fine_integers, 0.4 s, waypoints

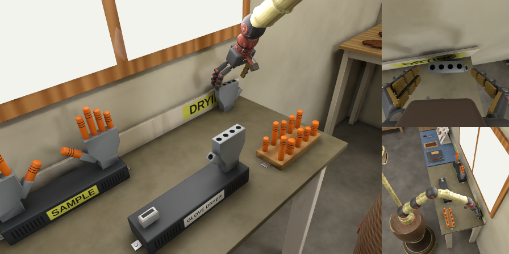R 826 -161 140, 45 -9 -89, -20 -98 0, 132. Base. Camera 162 642 651, 62 -53 -57, -69 -72 -8
82583,-16125,14040,29987,-2972,7205,13200,0,0,0

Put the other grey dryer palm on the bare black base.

83966,-16513,11160,29888,-3074,7205,13200,-2,7,0
